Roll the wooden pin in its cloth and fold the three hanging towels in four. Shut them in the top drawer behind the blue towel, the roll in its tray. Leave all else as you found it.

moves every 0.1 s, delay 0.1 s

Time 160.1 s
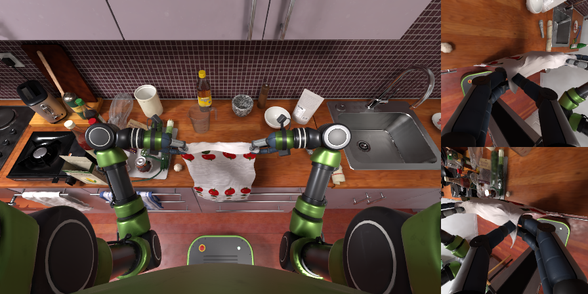C560 R530645335440577521580559514000t500495645i512502647m488502647e557657254 L469645335561577520580442483000t500504645i512495647m488497646e443657257 E500560

hold
R500500500 L500500500
R500500502 L500500502
R500500507501500500500 L500500507501500500500
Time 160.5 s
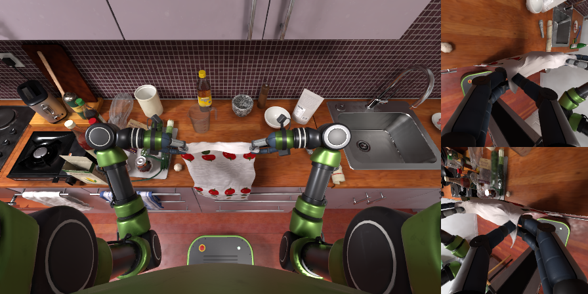C560 R530645335440577521580559514000t500495645i512502647m488502647e557657255 L469645336561577520580442483000t500504645i512495647m488497646e443657257 E500560

R501500516502500500500 L500500516502500500500
R501501527503500500500 L501501527503500500500
R502501535504500499500 L501501535504500500500
R502501540504500499500 L501501540504499501500
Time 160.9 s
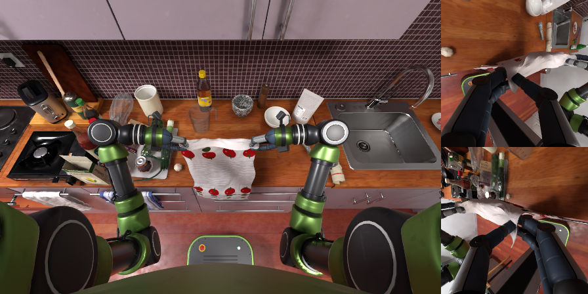C560 R530645340440576523580558516000t500495645i512502647m488502647e558656259 L470645341561577521579442482000t500504645i512495647m488497646e442656261 E500560

R501501541505500499500 L501501541504499501500
R501501540505501500500 L501501541505499501500
R502501539505501500500 L502501540505499500500
R502500539505501500500 L501500540505499500500
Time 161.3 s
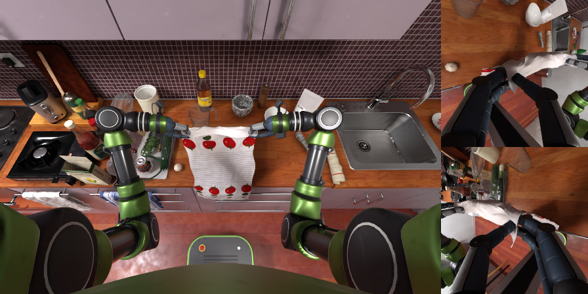C560 R531646353440576526580557518000t500495645i512502647m488502647e560655268 L470646354560576524580443480000t500504645i512495647m488497646e440655270 E500560

R502500540505500499500 L501500540505500500500
R501501541504500499500 L501501541505500501500
R501501541504501499500 L502501541505500501500
R501501541505501499500 L502501541504499501500
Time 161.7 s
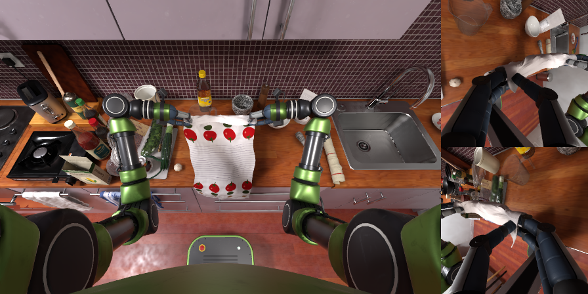C560 R532646370441575530581555521000t500495645i512502647m488502647e562651281 L471646370560575529580445476000t500504645i512495647m488497646e439651283 E500560

R502500537 L501500538504499500500
R501500531504500500500 L501500531504499500500
R501499522503500500500 L501499522
L500499511
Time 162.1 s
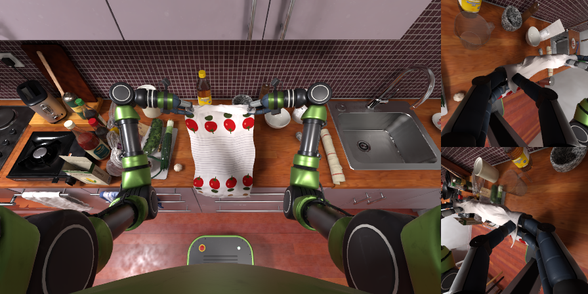C560 R532647381441574533581554523000t500495645i512502647m488502647e563648287 L472647381560574532580446475000t500504645i512495647m488497646e438648289 E500560

R501499504
hold
L500499499
R500499498
